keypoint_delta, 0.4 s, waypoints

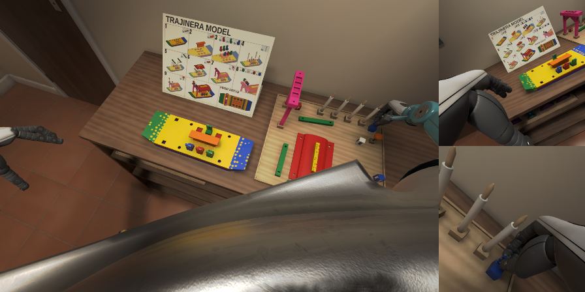R 614 625 425, 2 100 4, 36 -5 93, 2, tips 15 39 124, 21 56 125, 4 55 125. L -415 418 173, 29 96 -8, -27 0 -96, 96, tips 15 12 123, 21 -106 124, 4 -106 125. Base. Head -17 63. Camera 681, 0 89 45, 100 0 0

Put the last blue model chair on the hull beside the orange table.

R497454499501500505498500497t501513495i500492497m500496498 L500500500500500500500500500 B500500500 E501499
